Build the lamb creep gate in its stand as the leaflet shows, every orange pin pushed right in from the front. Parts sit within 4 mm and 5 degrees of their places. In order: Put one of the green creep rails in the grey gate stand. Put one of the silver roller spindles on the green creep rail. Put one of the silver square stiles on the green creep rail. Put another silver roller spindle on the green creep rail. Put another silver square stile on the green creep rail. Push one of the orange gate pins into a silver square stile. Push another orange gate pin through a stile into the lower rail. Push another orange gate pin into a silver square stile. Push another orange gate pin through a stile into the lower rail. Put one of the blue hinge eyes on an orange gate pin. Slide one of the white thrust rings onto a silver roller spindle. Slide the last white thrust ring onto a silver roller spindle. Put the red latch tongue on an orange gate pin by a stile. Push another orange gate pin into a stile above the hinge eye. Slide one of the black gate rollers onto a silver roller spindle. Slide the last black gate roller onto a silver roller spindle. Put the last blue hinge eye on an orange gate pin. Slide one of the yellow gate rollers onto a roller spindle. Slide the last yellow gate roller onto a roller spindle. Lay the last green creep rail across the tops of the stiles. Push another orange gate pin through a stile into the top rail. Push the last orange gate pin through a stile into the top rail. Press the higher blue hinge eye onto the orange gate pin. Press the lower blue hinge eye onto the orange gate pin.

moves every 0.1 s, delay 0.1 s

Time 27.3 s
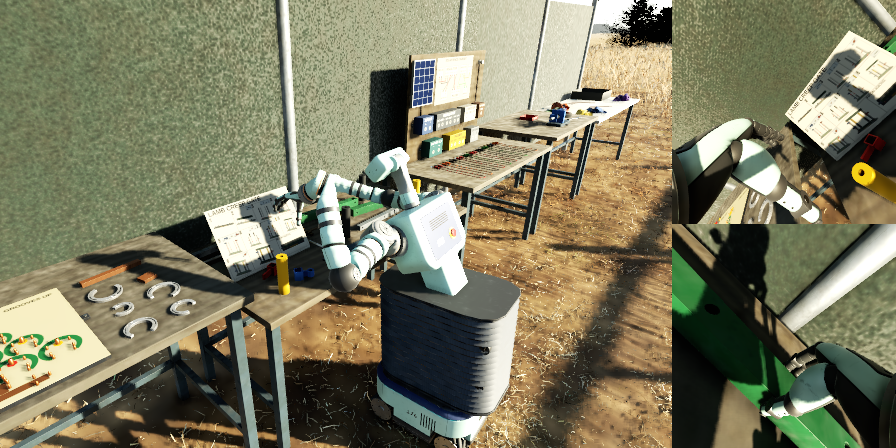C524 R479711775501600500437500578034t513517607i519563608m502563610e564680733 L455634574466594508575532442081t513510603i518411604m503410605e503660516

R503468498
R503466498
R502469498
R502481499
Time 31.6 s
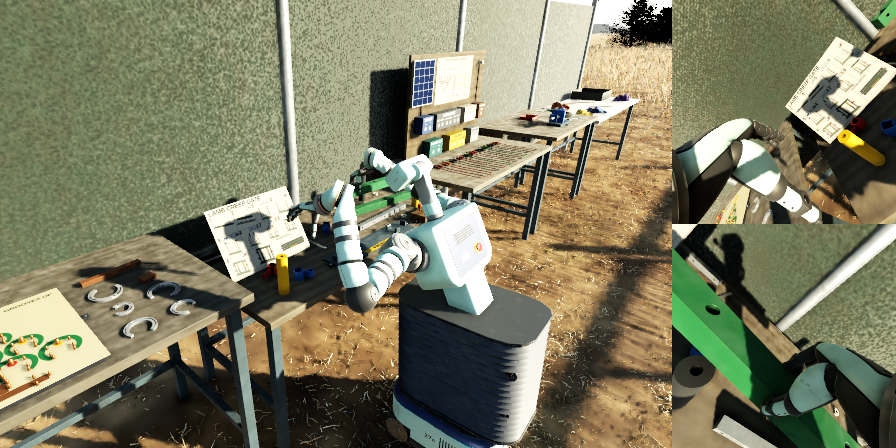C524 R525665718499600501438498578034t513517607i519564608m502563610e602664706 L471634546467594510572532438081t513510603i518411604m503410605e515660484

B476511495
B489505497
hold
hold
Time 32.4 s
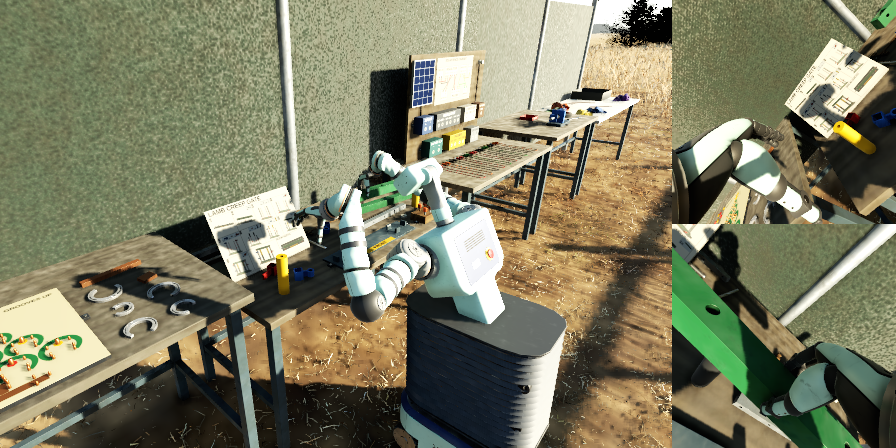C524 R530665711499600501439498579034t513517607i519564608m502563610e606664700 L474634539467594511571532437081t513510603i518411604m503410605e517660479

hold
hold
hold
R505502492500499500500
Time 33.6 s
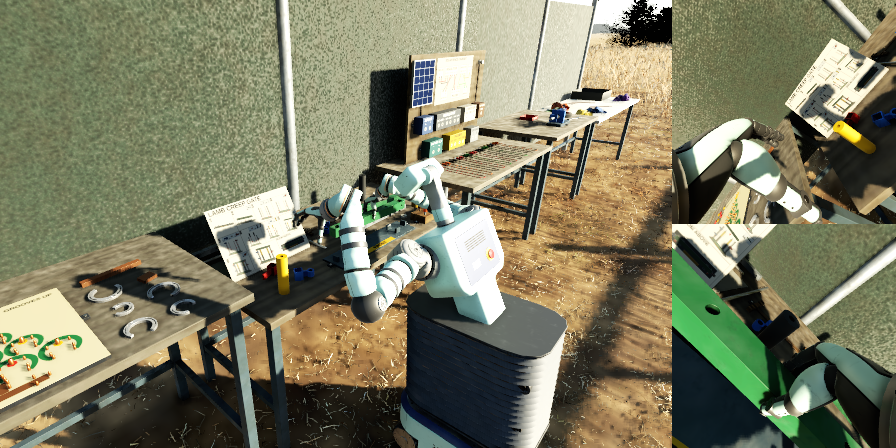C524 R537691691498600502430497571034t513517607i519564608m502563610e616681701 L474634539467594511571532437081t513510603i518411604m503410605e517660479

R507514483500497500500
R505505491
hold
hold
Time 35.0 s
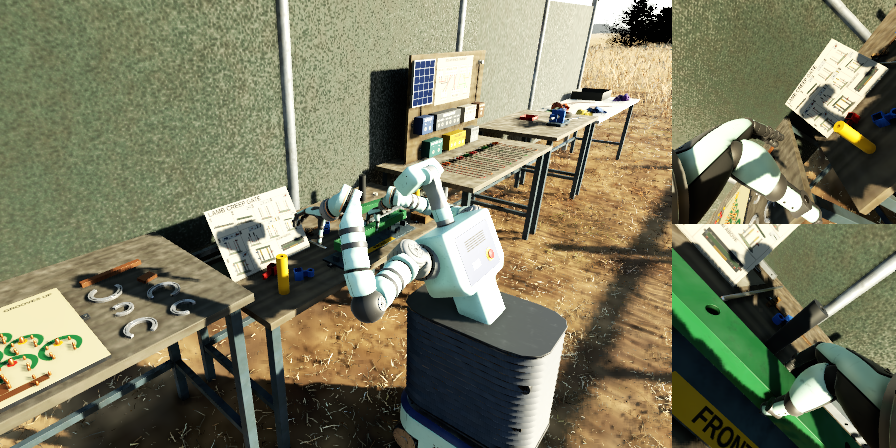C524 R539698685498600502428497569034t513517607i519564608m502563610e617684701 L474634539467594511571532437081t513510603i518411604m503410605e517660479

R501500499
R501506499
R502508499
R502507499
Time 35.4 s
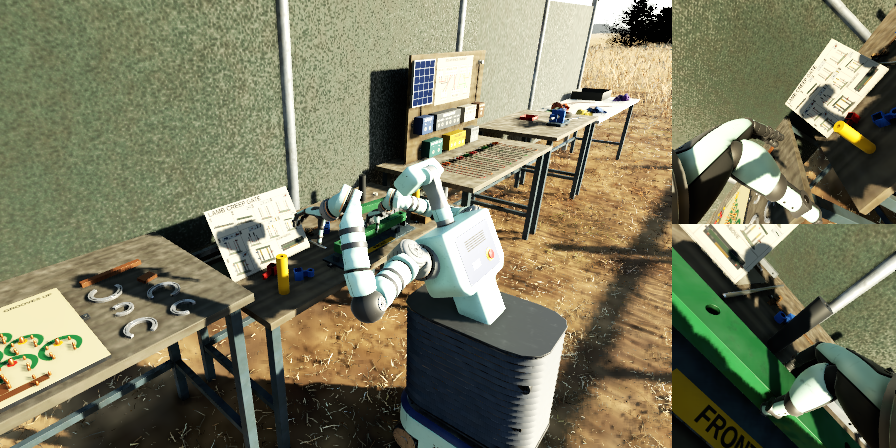C524 R539702685498600502428497569034t513517607i519564608m502563610e618687700 L474634539467594511571532437081t513510603i518411604m503410605e517660479

R501506499500500501500e501515495
R501504499e501514495
R502504499e501509497
R502504499e501507498
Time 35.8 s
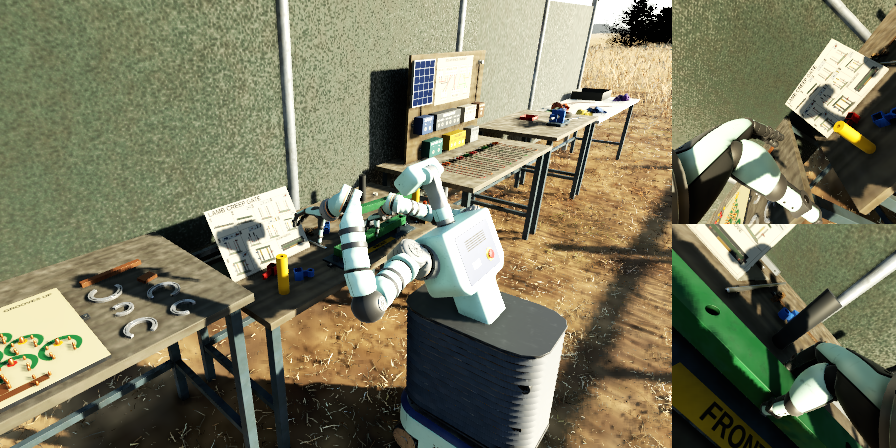C524 R539706685497600502428497569034t513517607i519564608m502563610e619692698 L474634539467594511571532437081t513510603i518411604m503410605e517660479

R501504500e501506498
R501503500e501505499
R502500499e500504499
Re499501500
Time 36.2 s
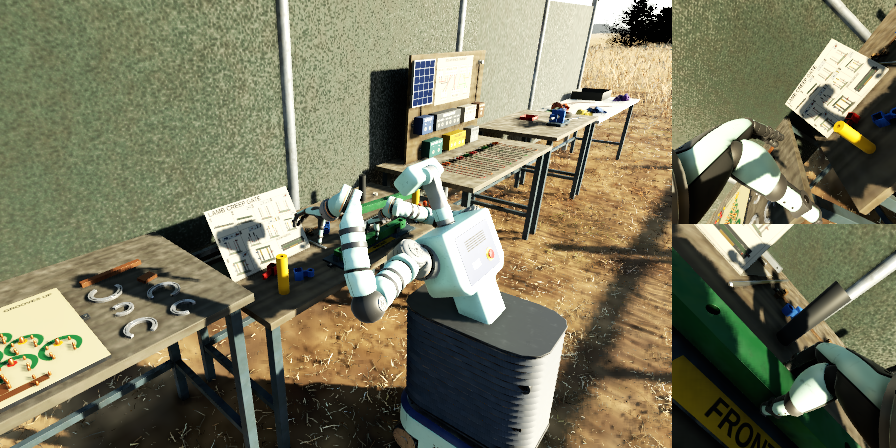C524 R539710685497600502428497569034t513517607i519564608m502563610e619695698 L474634539467594511571532437081t513510603i518411604m503410605e517660479

hold
hold
Rt495486498i500513500m499513500
Rt493474495i501520498m499518500
Rt494474494i500520497m500516499
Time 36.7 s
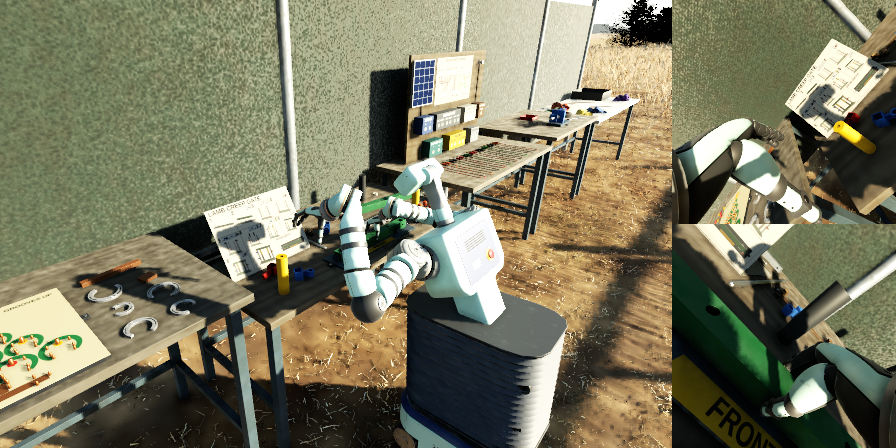C524 R539708685497600502428496569053t509508606i519574608m501573610e619694698 L475634539467594511571532437081t513510603i518411604m503410605e517660479

R501502500t497486496i500509497m501508497
Rt499500499i499507498m502500497
R501500500t500506501i500507498m502497497
Rt500507501i500507498m501497498
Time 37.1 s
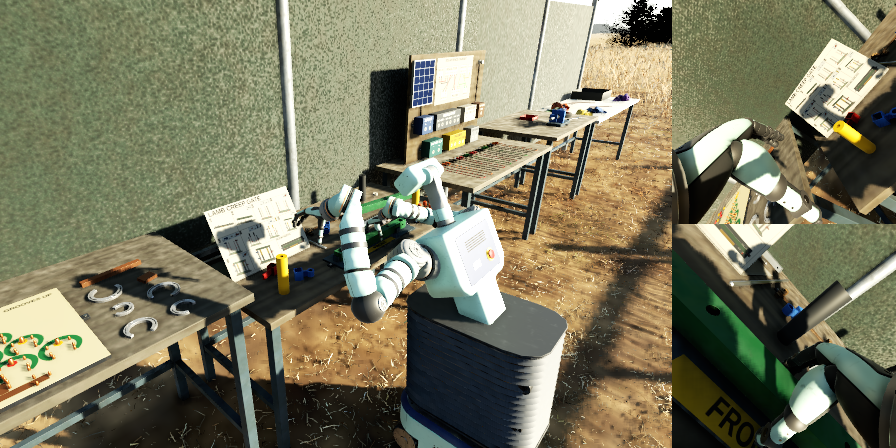C524 R539710685497600502428497569072t506497603i518583606m503578607e619695698 L474634539467594511571532437081t513510603i518411604m503410605e517660479

Rt500506501
Ri500502499
hold
hold
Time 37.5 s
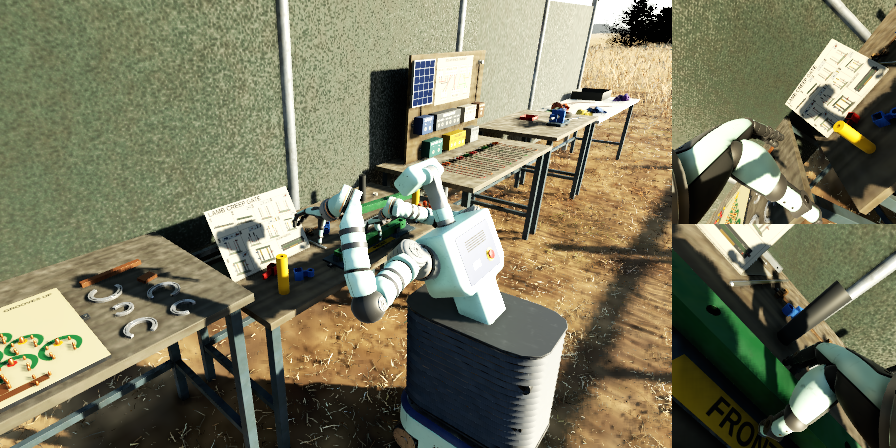C524 R539710685497600502428497569066t506502604i518585606m503576605e619695698 L474634539467594511571532437081t513510603i518411604m503410605e517660479

R501485499t506501501i502497500m502499500
R502471499i502492500
R502467499t505505501i501501500m502498500
R502469499t503518499i500498500m500492499
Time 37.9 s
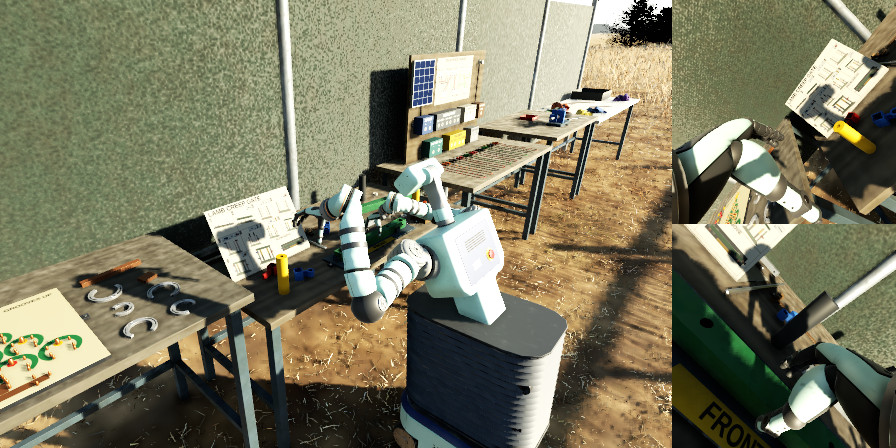C524 R539700684497600502428496569061t512504605i520579607m505575605e617687700 L474634539467594511571532437081t513510603i518411604m503410605e517660479

R502480500t501499500i500503499m500500499
Ri500496499m500502500
Ri500497499
Ri500496499
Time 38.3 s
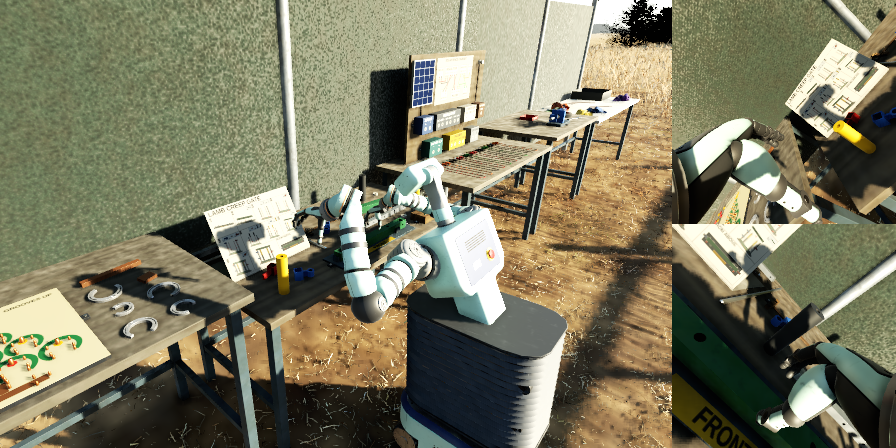C524 R539696684497600502428497569059t513504605i520577606m505575605e617683701 L474634539467594511571532437081t513510603i518411604m503410605e517660479

Rm500501500
hold
hold
R501499500
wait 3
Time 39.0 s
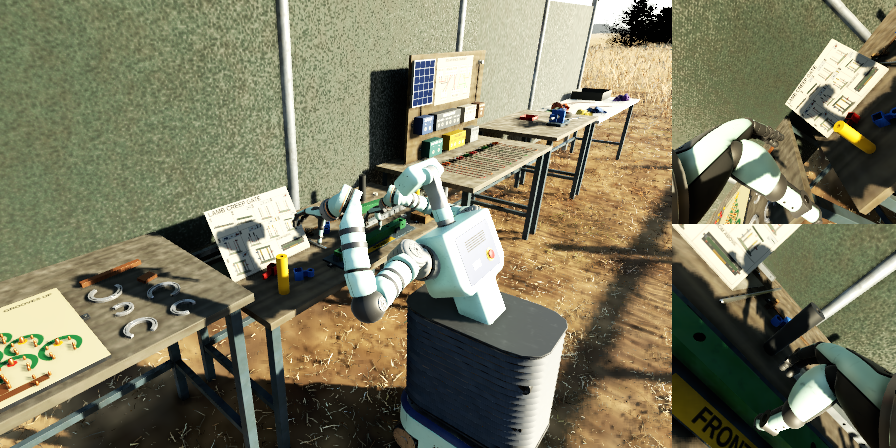C524 R539696684497600502428497569060t513503605i520575605m505576605e617684701 L474634539467594511571532437081t513510603i518411604m503410605e517660479

Ri500501500m500499500
Rt500497500i498505500m499490499
Rt500492500i496509500m499471485
Rt500488499i494511499m500466469
Rt500490498i495508498m501474465
Rm501489476
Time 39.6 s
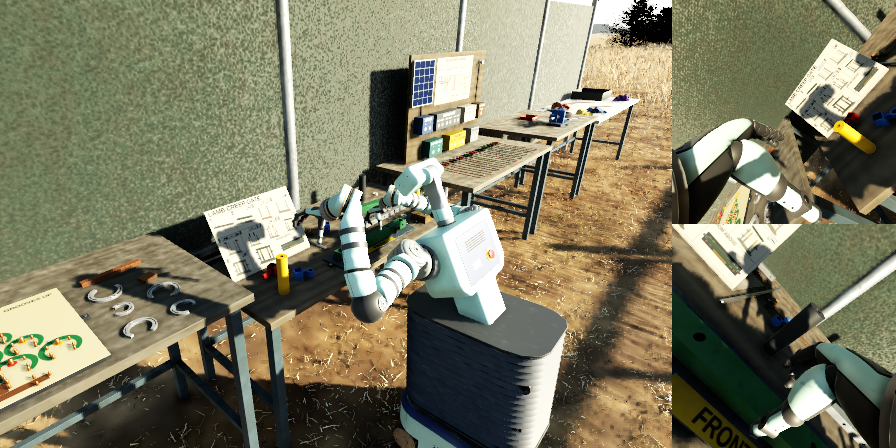C524 R539696684497600502428497569059t512493604i515587605m504543583e617684701 L474634539467594511571532437081t513510603i518411604m503410605e517660479

hold
Rm500499494
Rm500500496
R500498503t500508501i499496500m500500497
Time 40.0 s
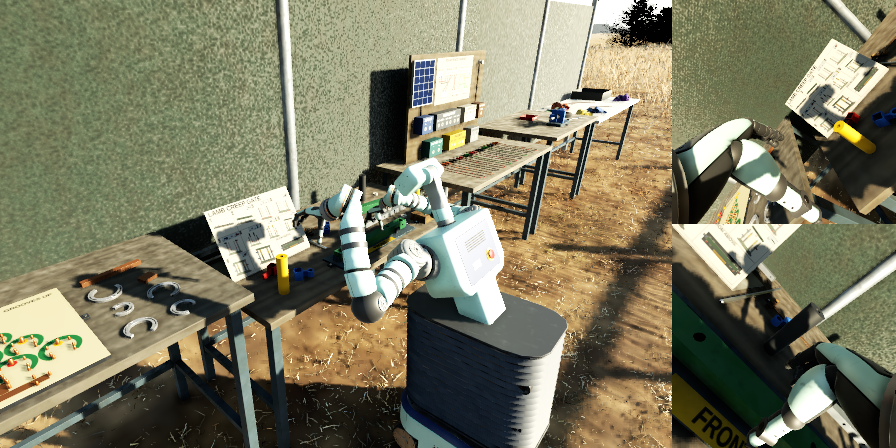C524 R539696684497600502428497569059t512490603i513585605m505537565e617683701 L474634539467594511571532437081t513510603i518411604m503410605e517660479

R497497511501498499500t501512497i500490493
R495496521502497498500t500515491i500490491
R492495531502496498500t500513487i500493487
R492494539503495498500t500510490i500493490e498511496
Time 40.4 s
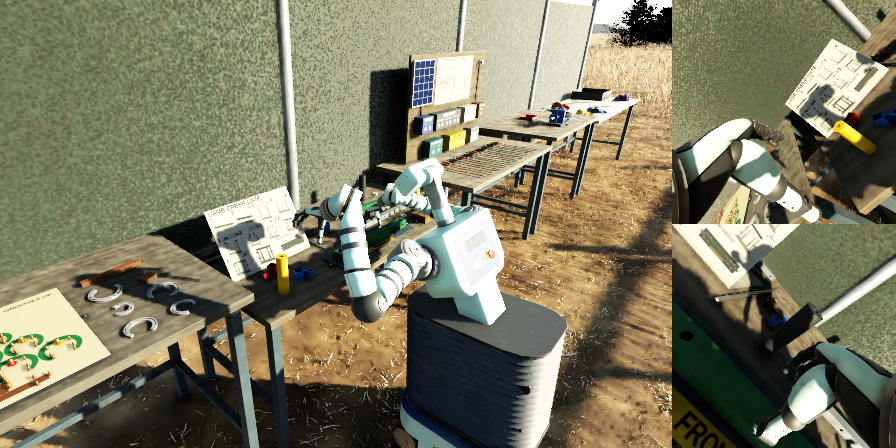C524 R537695692499600504425497567038t513504598i513573599m505537563e617685700 L474634539467594511571532437081t513510603i518411604m503410605e517660479

R495494543504494498500t501511494i501490494
R499494544504494498500t501510498i501490498
R503495545505494498500t501505499i501495499
R507495546505493498500t500502500i501495500
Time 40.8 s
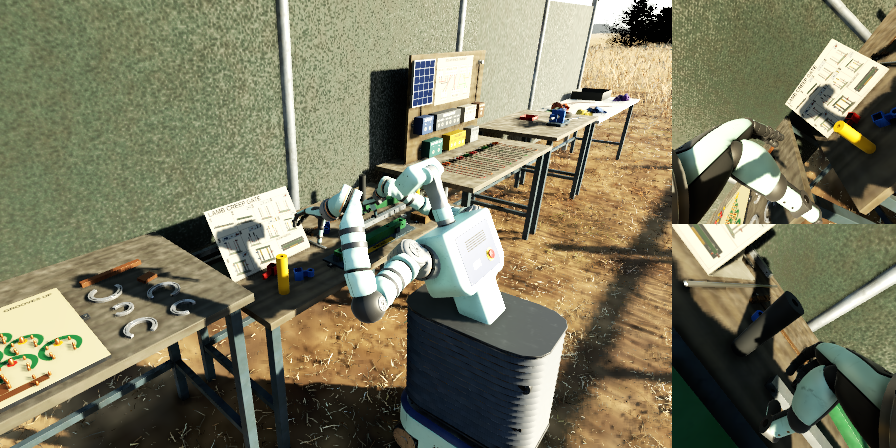C524 R535693711503600508419498559020t514517591i514562592m505537563e618686700 L474634539467594511571532437081t513510603i518411604m503410605e517660479

R513495547505493498500
R518496547506493498500i500497500
R522497546506492498500t500502500
R526498545506492497500
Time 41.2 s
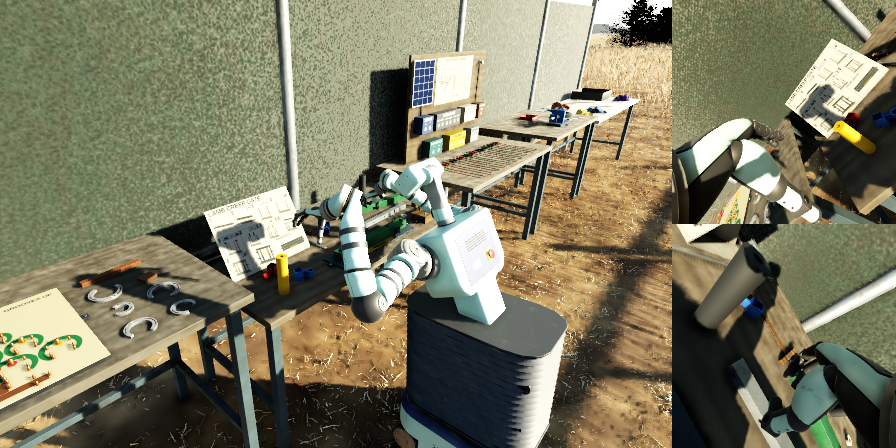C524 R542692732505599516413497549017t514518591i514558591m505537563e623685701 L475634539467594511571532437081t513510603i518411604m503410605e517660479

R530499544506493497500t500505498i501494498m500500498
R532501542506493498500t500502500i500499500m500500499
R534503540506492498500t500504499i500496499e514503501
R535506539506492497500t500499501i499503501m500500501
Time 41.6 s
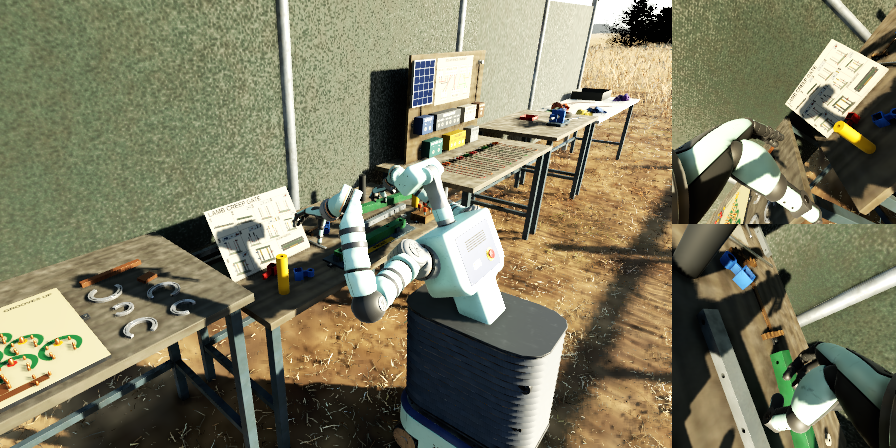C524 R555693752507597524408497539012t514522590i515556591m505537561e631685702 L475634539467594511571532437081t513510603i518411604m503410605e517660479

R534508537506493497500
R531508534506494497500
R524507526505495498500i500501500
R515505516503496499500
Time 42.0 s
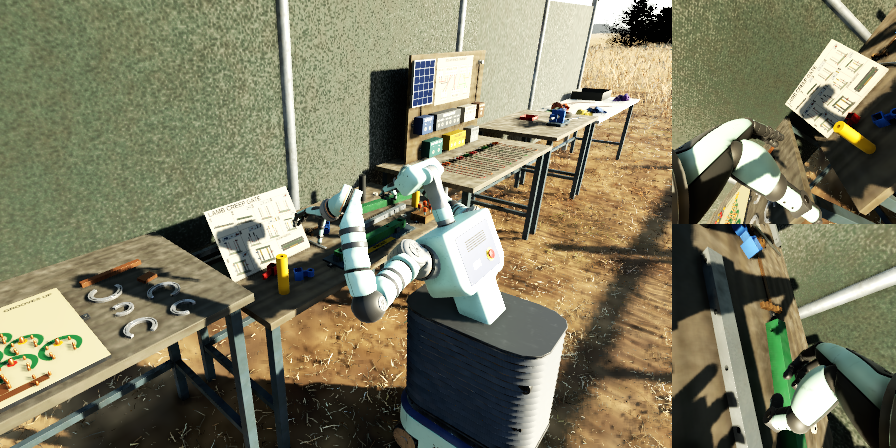C524 R569697768508594532404498528014t514521591i514558591m505537562e636685702 L475634539467594511571532437081t513510603i518411604m503410605e517660479

R507502506
hold
R501498499
hold
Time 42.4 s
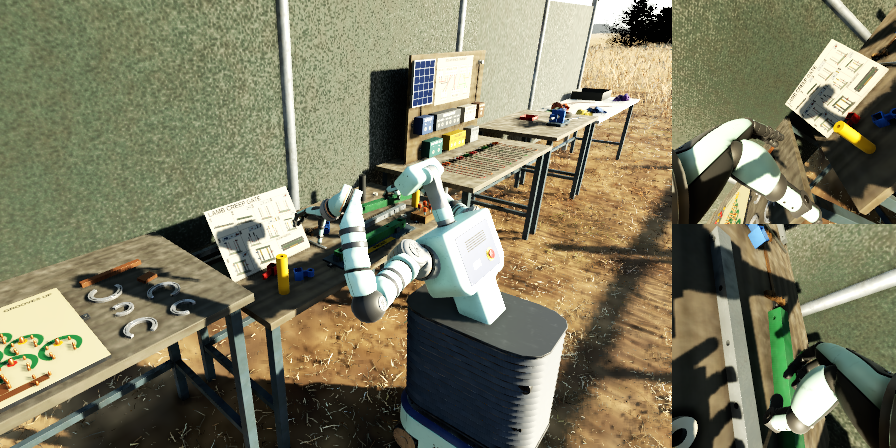C524 R572698771507594534403498526014t514521591i514558591m505537562e637685702 L475634539467594511571532437081t513510603i518411604m503410605e517660479

B500499501
B500496507
B501490516
B502484526
R502500501500500500500 B503479535
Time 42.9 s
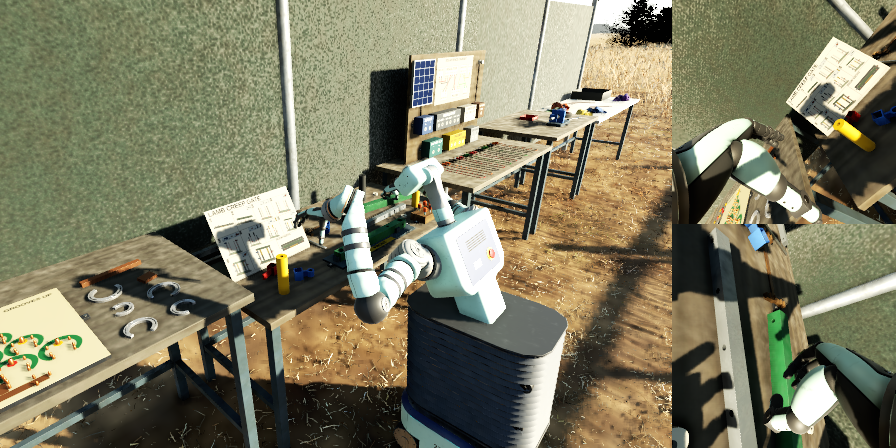C524 R566698771506594535403498522014t514521591i514558591m505537562e632685706 L477634536467594510573532440081t513510603i518411604m503410605e524660477

B504474543
B505469551
B506465559
B506461565
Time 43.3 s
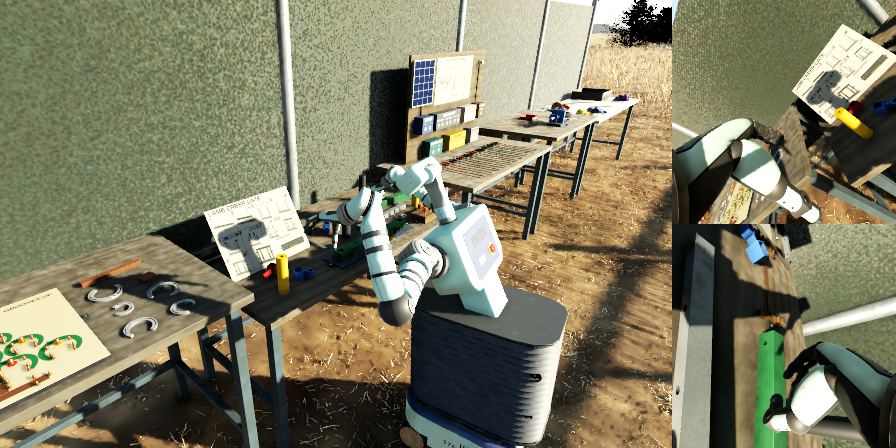C524 R543698771502594535400499508014t514521591i514558591m505537562e617685717 L488634526465594505581532451081t513510603i518411604m503410605e544660474

B507458569
B508456573
B508454576
R500499499 B508453578
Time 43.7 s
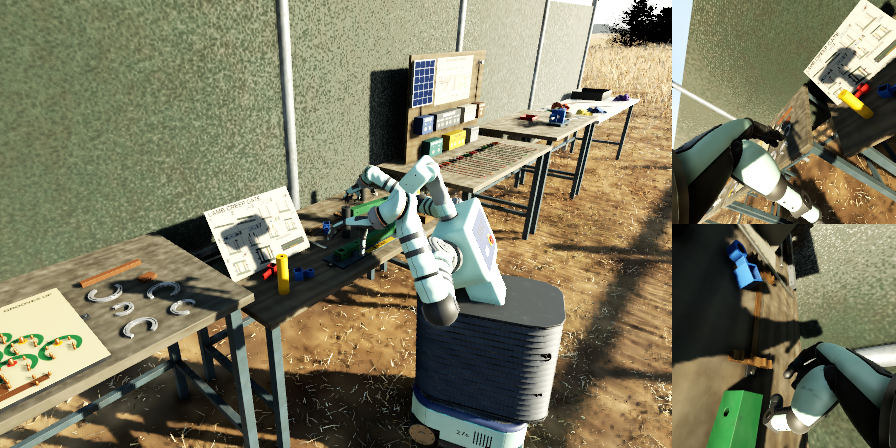C524 R509698765494594535401499486014t514521591i514558591m505537562e591685728 L509634514465594497590532470081t513510603i518411604m503410605e576660475

R501498499 B508453579
B508453579
B508454576
B508456573
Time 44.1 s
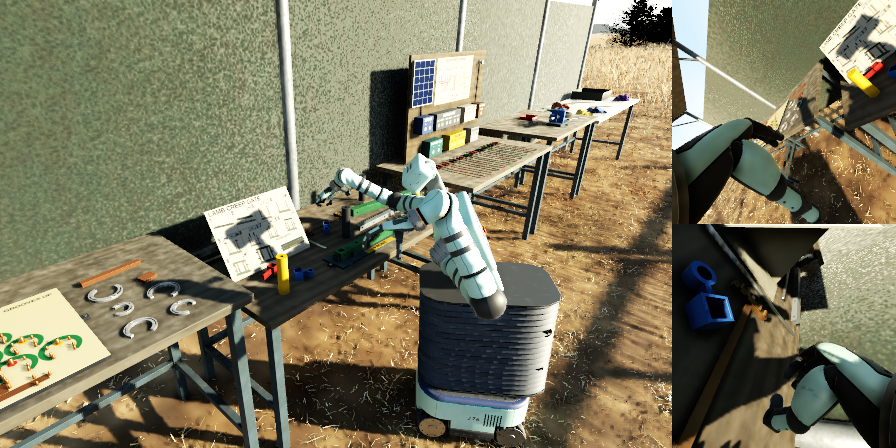C524 R473698749486594532407499462014t514521591i514558591m505537562e562685733 L534634506467594489594532492081t513510603i518411604m503410605e608660484

B507458570
B506461565
B506465558
B505469551
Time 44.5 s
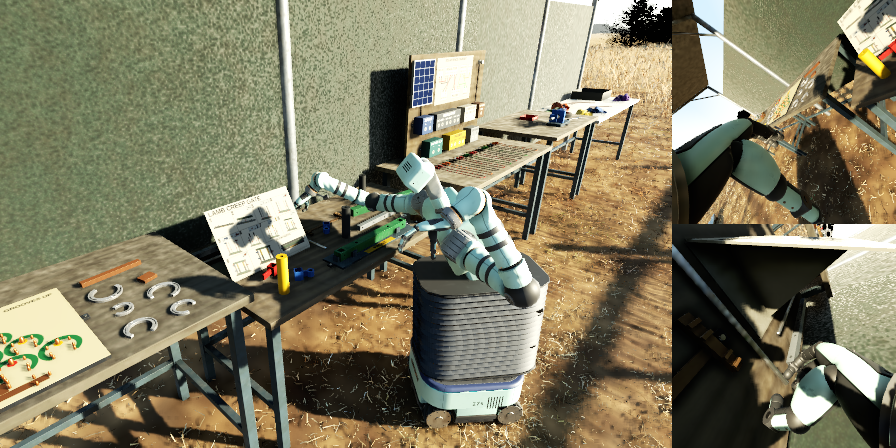C524 R446698729479594528417499444014t514521591i514558591m505537562e537685732 L556634504470594482594532512081t513510603i518411604m503410605e632660498

B504473544
B503479536
B502484527
B501490517
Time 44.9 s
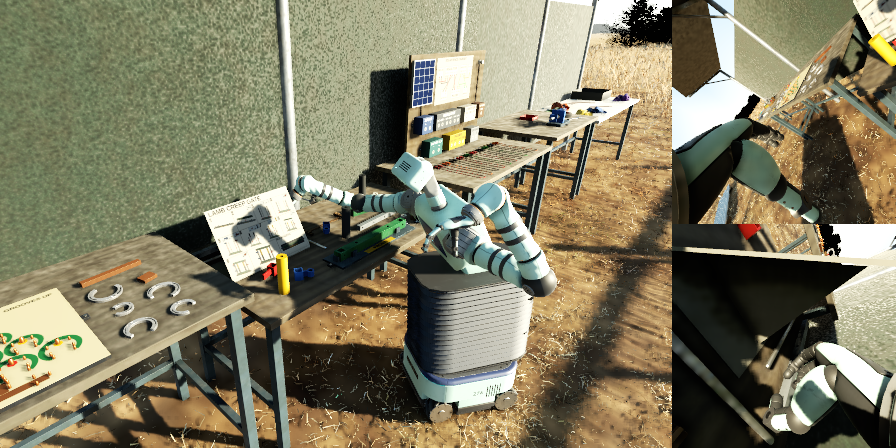C524 R431698714476594525425499434014t514521591i514558591m505537562e523685730 L570634505473594478592532524081t513510603i518411604m503410605e645660507

B501495507
hold
hold
hold
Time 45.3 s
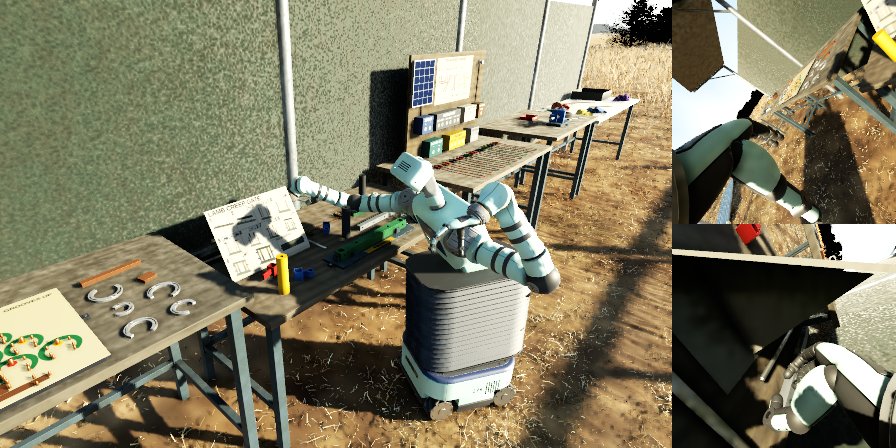C524 R429698711475594525426499432014t514521591i514558591m505537562e521685729 L572634505473594478591532526081t513510603i518411604m503410605e646660508

hold
hold
hold
R499502509501499501500
R497507519502498502500
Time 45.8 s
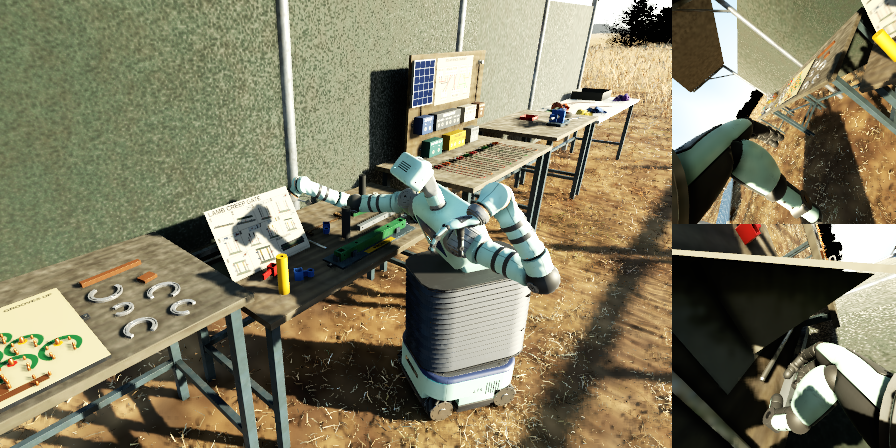C524 R429698712475593525427498432014t514521591i514558591m505537562e522685730 L572634505473594478591532526081t513510603i518411604m503410605e646660508

R495511529503497503500
R494514536503496503500
R495513531503497502500
R496509521503498501500
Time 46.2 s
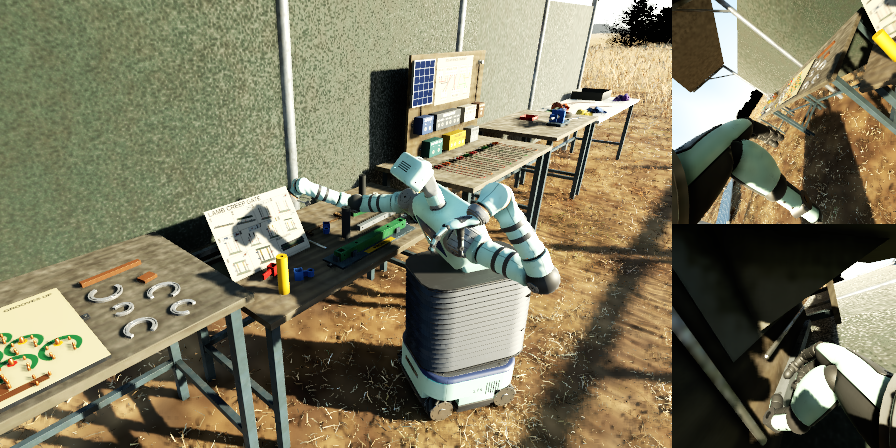C524 R426704725470592527430499428014t514521591i514558591m505537562e523685731 L572634505473594478591532526081t513510603i518411604m503410605e646660508

R498503510
hold
R502498500
hold
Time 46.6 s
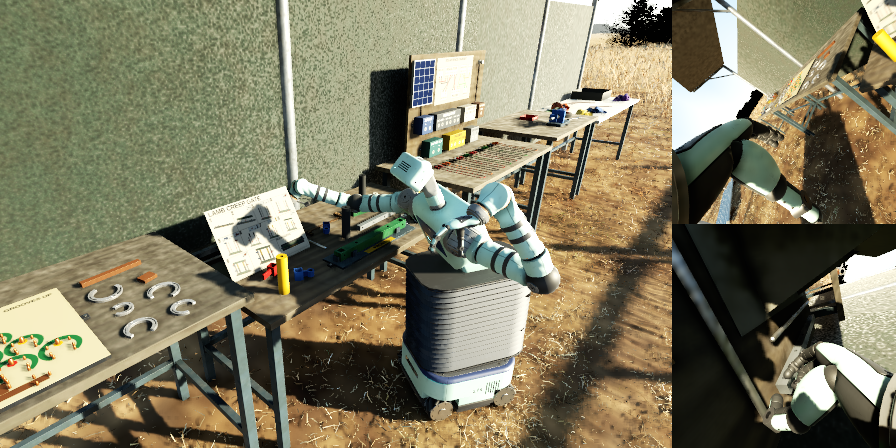C524 R425706729470591529431500427014t514521591i514558591m505537562e523685731 L572634505473594478591532526081t513510603i518411604m503410605e646660508

R501500500
R501511501
R501522502500501501500
R500524502
